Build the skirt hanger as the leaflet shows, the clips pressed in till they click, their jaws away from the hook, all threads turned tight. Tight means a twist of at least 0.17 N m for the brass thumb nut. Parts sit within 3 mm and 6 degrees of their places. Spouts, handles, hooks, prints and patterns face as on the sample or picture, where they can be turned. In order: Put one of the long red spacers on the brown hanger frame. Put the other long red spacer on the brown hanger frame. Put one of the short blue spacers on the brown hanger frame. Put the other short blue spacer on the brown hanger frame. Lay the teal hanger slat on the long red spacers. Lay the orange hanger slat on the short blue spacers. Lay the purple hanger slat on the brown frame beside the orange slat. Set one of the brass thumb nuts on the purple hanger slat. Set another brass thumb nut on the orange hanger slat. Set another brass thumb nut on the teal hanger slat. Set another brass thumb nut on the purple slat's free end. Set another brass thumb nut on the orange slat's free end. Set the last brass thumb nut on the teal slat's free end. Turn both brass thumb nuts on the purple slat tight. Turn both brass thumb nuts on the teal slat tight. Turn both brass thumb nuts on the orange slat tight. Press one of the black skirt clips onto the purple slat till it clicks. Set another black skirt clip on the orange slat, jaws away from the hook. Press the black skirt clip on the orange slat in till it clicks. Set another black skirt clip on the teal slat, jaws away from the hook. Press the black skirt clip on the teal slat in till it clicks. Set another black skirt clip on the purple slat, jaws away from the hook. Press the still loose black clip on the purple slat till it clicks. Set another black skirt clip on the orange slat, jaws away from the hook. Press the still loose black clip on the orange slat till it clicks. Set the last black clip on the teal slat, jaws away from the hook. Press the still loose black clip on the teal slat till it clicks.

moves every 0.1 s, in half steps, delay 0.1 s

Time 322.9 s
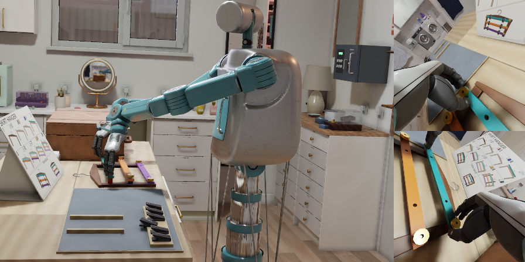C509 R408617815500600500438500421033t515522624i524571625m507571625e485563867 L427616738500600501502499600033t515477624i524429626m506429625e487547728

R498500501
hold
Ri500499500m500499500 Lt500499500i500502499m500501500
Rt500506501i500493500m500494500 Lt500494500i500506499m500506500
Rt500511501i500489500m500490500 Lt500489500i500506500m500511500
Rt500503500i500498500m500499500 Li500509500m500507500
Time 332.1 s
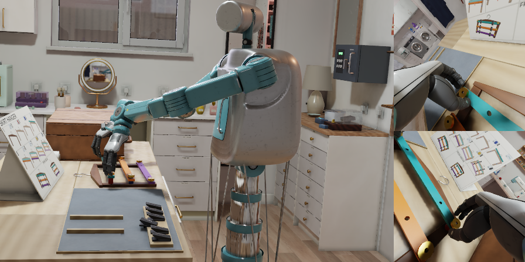C509 R408617815500600500418500443033t515523624i524572626m507571625e489567867 L427616738500600501516499599034t515478624i524429625m507429625e487548720

R500500500500498500500
hold
hold
Rt501505501i500493500m500495500 Lt500494500i500505500m500505500
Rt501510501i500489500m500489500 Lt500489500i500510500m500511500
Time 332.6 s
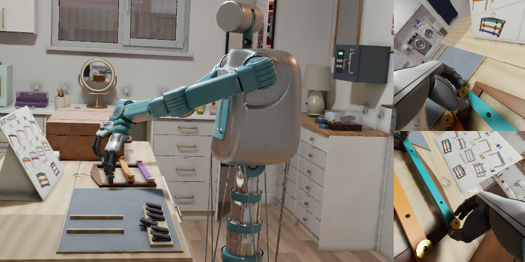C509 R408616815500600500421500439033t515523624i524572626m507571625e488566867 L427616738500600500510500599034t515478624i524429625m507429625e487548723

Rt501504499i500497499m500498499 Lt500496499i500501500m500501500
Rt500501500i500497500m500499500 Lt501491498i499503499m499503499
Rt500503499i500498499m500499499 Lt501485495i499505498m499505497
Rt500510498i500493499m500494499 Lt502482495i499508498m499508497
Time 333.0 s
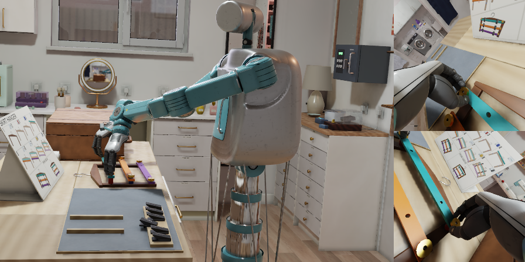C509 R408617816500600500420500439022t515528624i524565625m507566625e488566867 L427616738500600500511500599022t515471624i524434625m507434625e487548723

Rt501517495i499491497m499491497
hold
R500500500500504500500 L499500498500502500500i499507498
R500500500500512500500t501515495 L499500498500508500500t501485495m500506498e496494489
